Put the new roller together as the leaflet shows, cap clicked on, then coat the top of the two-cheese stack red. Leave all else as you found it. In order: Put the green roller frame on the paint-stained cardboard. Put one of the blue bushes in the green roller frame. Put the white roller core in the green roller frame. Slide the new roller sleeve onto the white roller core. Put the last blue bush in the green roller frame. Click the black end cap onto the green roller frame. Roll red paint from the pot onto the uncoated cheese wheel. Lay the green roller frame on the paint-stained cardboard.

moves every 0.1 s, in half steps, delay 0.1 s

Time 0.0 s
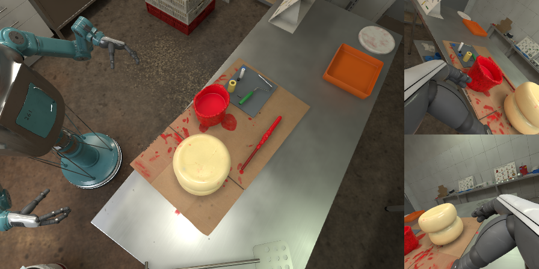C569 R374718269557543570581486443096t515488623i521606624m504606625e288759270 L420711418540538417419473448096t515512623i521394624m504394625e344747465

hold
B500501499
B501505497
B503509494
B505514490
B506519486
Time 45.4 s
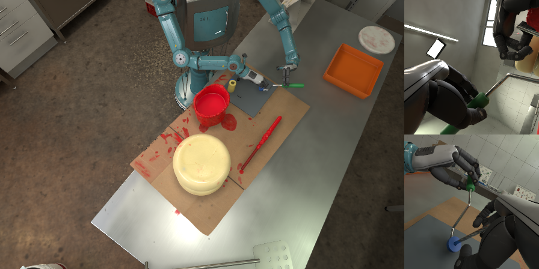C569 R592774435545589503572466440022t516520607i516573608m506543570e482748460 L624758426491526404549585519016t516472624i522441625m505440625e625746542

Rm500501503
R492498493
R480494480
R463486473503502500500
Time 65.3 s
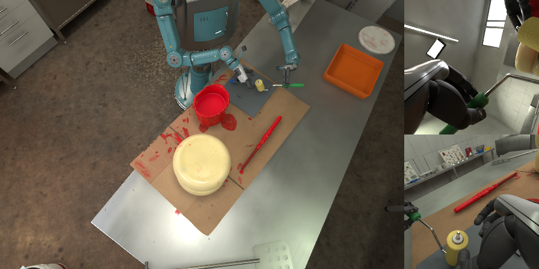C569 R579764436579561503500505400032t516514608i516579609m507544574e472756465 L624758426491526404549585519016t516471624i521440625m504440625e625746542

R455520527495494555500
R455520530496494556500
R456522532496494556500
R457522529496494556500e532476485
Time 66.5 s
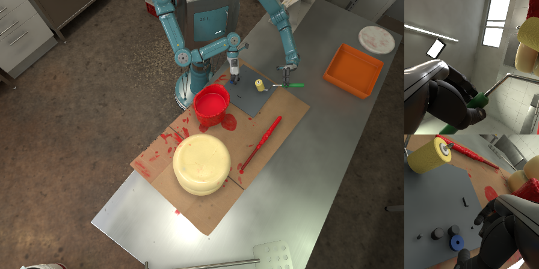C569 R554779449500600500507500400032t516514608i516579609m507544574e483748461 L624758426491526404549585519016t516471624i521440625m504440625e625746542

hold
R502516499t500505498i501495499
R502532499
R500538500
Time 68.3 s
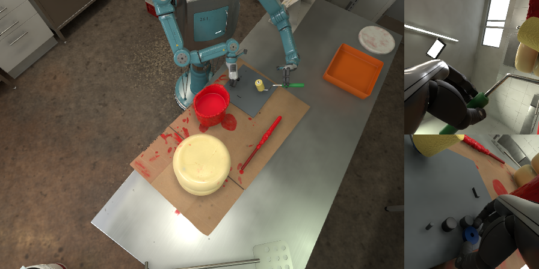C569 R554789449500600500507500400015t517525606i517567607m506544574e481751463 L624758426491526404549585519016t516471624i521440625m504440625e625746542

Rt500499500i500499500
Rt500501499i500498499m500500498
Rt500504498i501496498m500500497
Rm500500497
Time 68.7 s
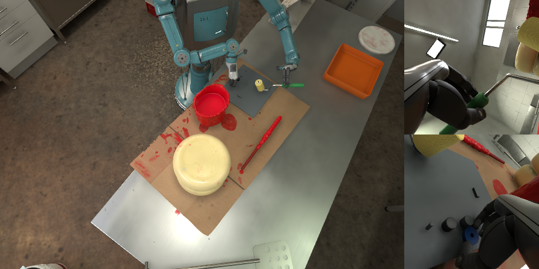C569 R554789449500600500507500400014t517526606i517566607m506544573e481751463 L624758426491526404549585519016t516471624i521440625m504440625e625746542

R500490500t501505499i501494499m500500497
R500474500m500500497e506488488
R509460495498492497500t500505499i501494498m500500497
R519456488495482491500m500500497
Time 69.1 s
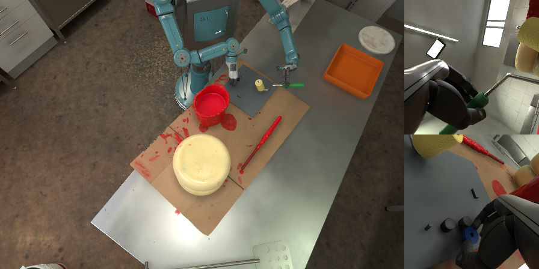C569 R554786449501600500508500400012t518527606i518565608m506544569e481749461 L624758426491526404549585519016t516471624i521440625m504440625e625746542

R532454480495472484500i501494497m500500497
R542452475494462479500
R546450472493456475500m500500497
R548448470492454473500
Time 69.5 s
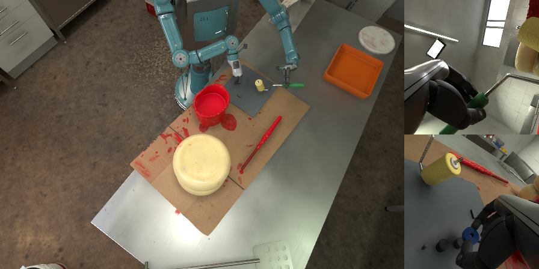C569 R562776445513599497530494405012t518527607i518565608m506544566e477746455 L624758426491526404549585519016t516471624i521440625m504440625e625746542

R549450469492454473500
R549450469493454475500m500501498e474470467
R549448469493456475500e477468467
R548450470492456473500e481470472
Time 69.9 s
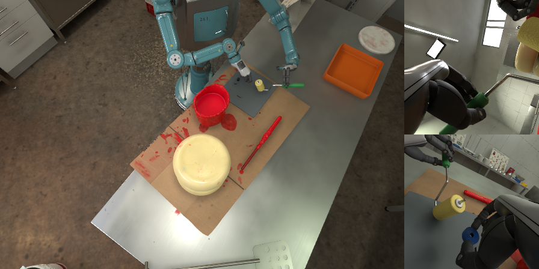C569 R573765439531595499557481420013t518527607i518565608m506545563e473740449 L624758426491526404549585519016t516471624i521440625m504440625e625746542

R542458472493460475500
R536470477495468481500
R529488485497478487500
R523512494
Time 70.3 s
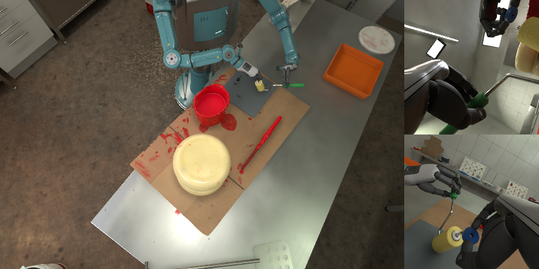C569 R582757434544590505572468438013t518527607i518565608m506545563e471735445 L624758426491526404549585519016t516471624i521440625m504440625e625746542

R516520501
hold
R502502499499500498500
R500500500
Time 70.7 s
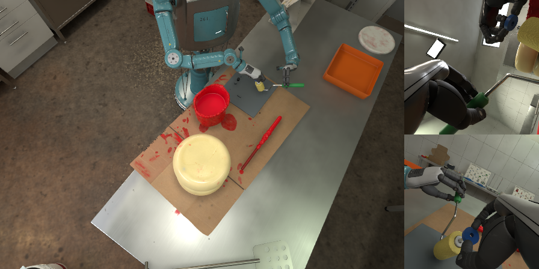C569 R585760434545589506573467440013t518527607i518565608m506545563e473736446 L624758426491526404549585519016t516471624i521440625m504440625e625746542

hold
R500502500502500499500
R504508499509496493500
R506514498517492486500
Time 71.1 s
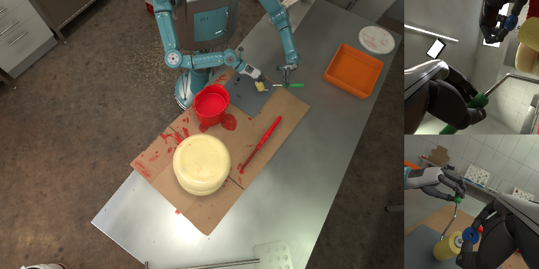C569 R585760434547588506572466440013t518527607i518565608m506545563e472737446 L624758426491526404549585519016t516471624i521440625m504440625e625746542

R506514498514494489500
R504510499
R504508502
R504510502
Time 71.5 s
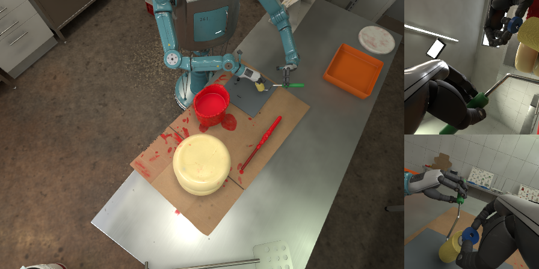C569 R586763434551584515573466440013t518527607i518565608m506545563e472738447 L624758426491526404549585519016t516471624i521440625m504440625e625746542

R504508499
R504508499 Lt500479493i500513495
hold
hold
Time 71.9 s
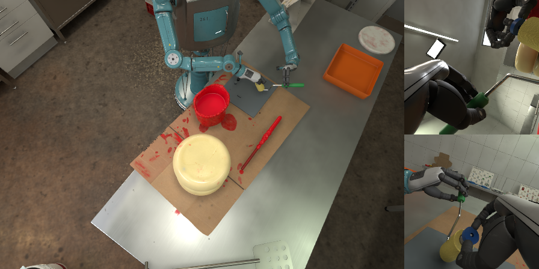C569 R587764434551585515573467440013t518527607i518565608m506545563e472738447 L624758426491526404549585519016t516471624i522440625m504440625e625746542

hold
R503506500t500502499i501497499
R506512501t500499500i500499500
R506512501i500501500
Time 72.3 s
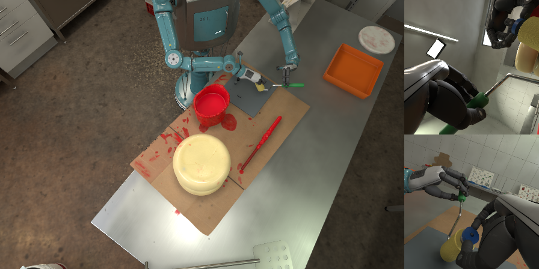C569 R588765434551584515572466440013t518527607i518566608m506545563e473738448 L624758426491526404549585519016t516471624i522441625m504440625e625746542

Rt500498500i500502500
R492490496t500498500i500502500
R479476493498500501500t499497500i499503499
R464472503496498511500t499495500i499506500m500499504
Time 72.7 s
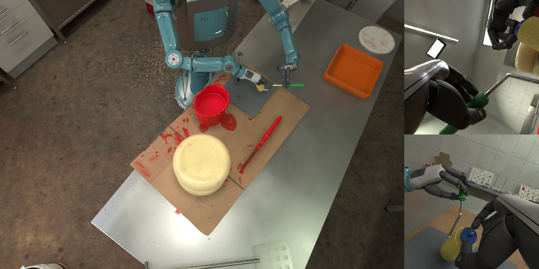C569 R586764433551585514573466440017t517524607i517568608m506545563e472738447 L624758426491526404549585519016t516471624i522441625m504440625e625746542

R456476519493496521500i499505500m500499506
R452490540489494531500m500500506e486466475
R449508555486492541500m500500506
R450532562486492547500m500500505
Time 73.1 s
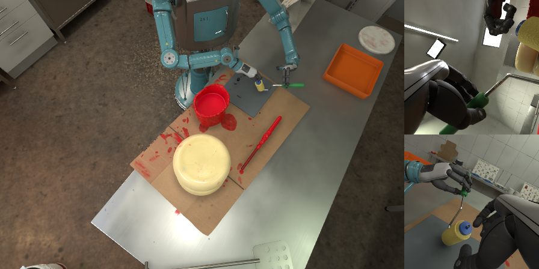C569 R576762440532594509580478445023t517520607i516573608m506544570e468732443 L624758426491526404549585519016t516471624i522441625m504440625e625746542

R451552561486492547500m500499504
R456560554488494540500
R464558545490494533500
R478550527493496521500m500500501
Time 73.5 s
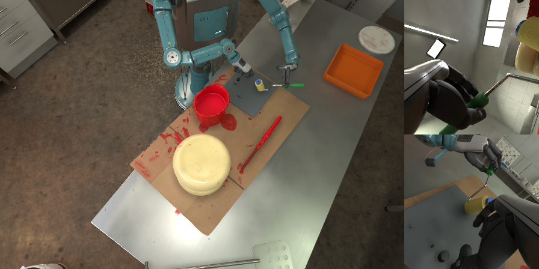C569 R565774451504600501586497450023t517520607i516573608m506543574e472732443 L624758426491526404549585519016t516471624i522441625m504440625e625746542

R491540512497498510500
R498524501 Lt501479494
R500508500
hold
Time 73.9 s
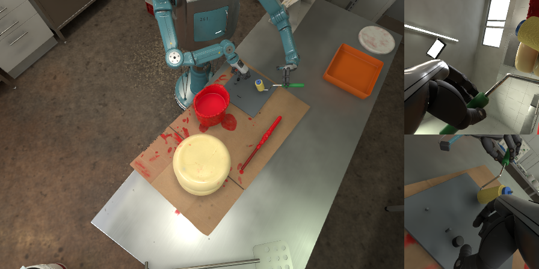C569 R564779452500600500587500450023t517520607i516573608m506543574e472734445 L624758426491526404549585519016t516471624i522441625m504440625e625746542

hold
hold
R500516500t500501499i500499499
R500532500t500504499i500497499m500500499
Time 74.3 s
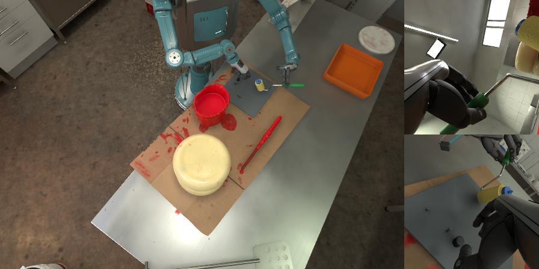C569 R564780453500600500587500450023t517520607i516573608m506543574e472734445 L624758426491526404549585519016t516471624i522441625m504440625e625746542

R500538500t500503500i500498500m500501500e499512506
R502534499t500501500i500499500e499508506
R502528499t500503499i500497499m500500498
R501522502t500499500i500499500m500499500
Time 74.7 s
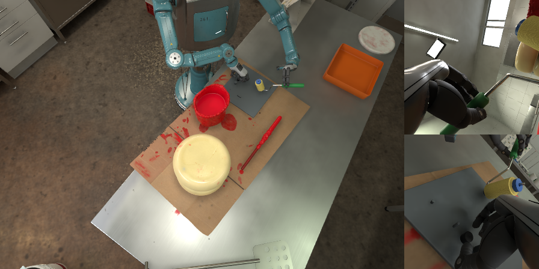C569 R564787453500600500587500450018t517524606i517570607m506544574e472737446 L624758426491526404549585519016t516471624i522441625m504440625e625746542

R498514501t500501500i500498500
Rt500500501i500500501m500500501
Rt500501500i500499500 Lt502478493
Ri500501500
hold
Rt501504500i501495500
Ri501495500
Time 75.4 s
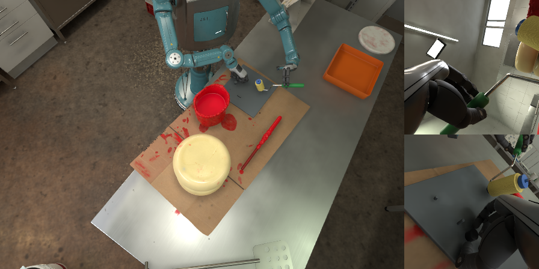C569 R564789453500600500587500450017t517525606i517570607m506543574e472738447 L624758426491526404549585519016t516471624i522441625m504440625e625746542

Rt501504500i501495500
Ri500495500
Rt500502500
Rt500502500i500495500
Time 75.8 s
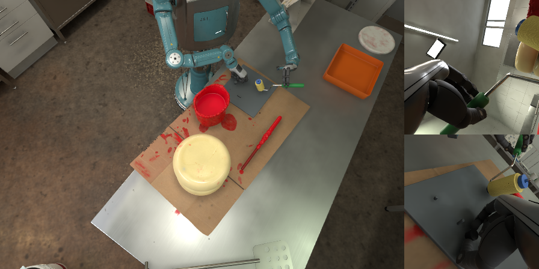C569 R564789453500600500587500450008t518529606i518563608m506543574e472738447 L624758426491526404549585519016t516471624i522441625m504440625e625746542

Rt500503500i501495500
Rt500499500i500499500
Rt501504498i501496497m500500499
Rt501510495i502491494m500500497
